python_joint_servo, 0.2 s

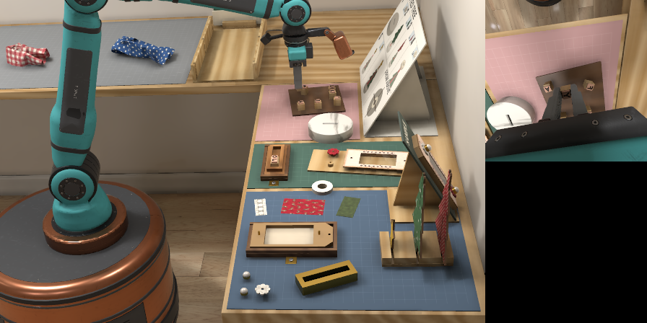R joints -13 10 98 0 73 3, 726 159 872, 0 0 -100, -17 98 0, 19. Camera 983 -1813 1862, -18 83 -53, 98 17 -8
arm.servo_j([-0.235, 0.168, 1.704, 0.001, 1.268, 0.059])
arm.gripper.move(0.019)

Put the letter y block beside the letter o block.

arm.servo_j([-0.238, 0.168, 1.704, -0.008, 1.270, 0.558])
arm.gripper.move(0.000)
